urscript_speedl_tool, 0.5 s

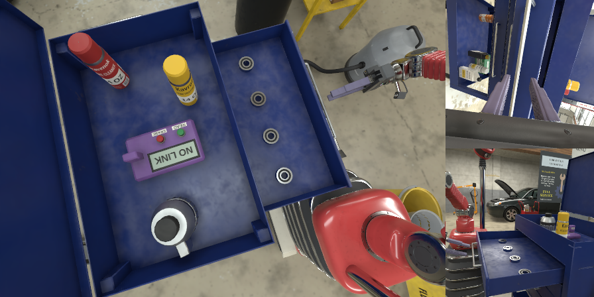R 424 660 296, -90 34 -27, -32 -94 -11, 40. Camera 1530, 0 99 14, 100 0 0

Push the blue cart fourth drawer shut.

speedl(in_tool([-0.001, -0.009, 0.021, 0.00, 0.00, 0.00]), a=5)
rq_move(175)
